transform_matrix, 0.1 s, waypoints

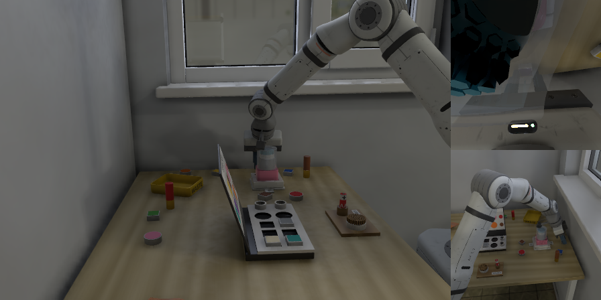R 509 -447 22, 1 -41 -91, 100 2 0, 27. Base. Camera 507 719 377, 10 -96 -25, -100 -9 -2
matrix: -0.020 1.000 0.011 0.509 0.913 0.022 -0.406 -0.447 -0.407 0.002 -0.914 0.022; gripper: 0.027
base: 0.000 0.000 0.000

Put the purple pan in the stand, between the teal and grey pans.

matrix: -0.029 1.000 0.010 0.530 0.915 0.031 -0.401 -0.445 -0.401 -0.002 -0.916 0.029; gripper: 0.023
base: 0.000 0.000 -0.001
